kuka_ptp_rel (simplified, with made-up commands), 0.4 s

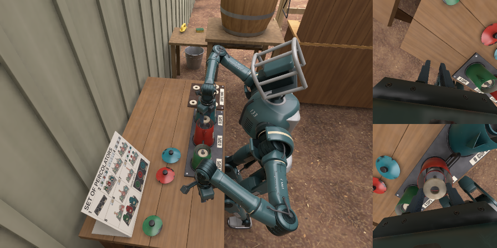R joints 114 28 -101 118 -71 81 -58, 348 -63 199, 0 0 -100, -58 -81 0, 54. L joints 120 91 -102 116 -82 107 -132, 331 429 223, 1 0 -100, 36 -93 0, 24. Torso joints 369. Base. Camera 347 860 1103, 8 -69 -72, -99 -12 0

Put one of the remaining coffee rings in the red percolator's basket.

R: PTP_REL {A1 -2.56, A2 -0.52, A3 -1.98, A4 0.89, A5 -3.60, A6 -2.25, A7 1.30}
R: GRIP(50.3)
L: GRIP(24.1)
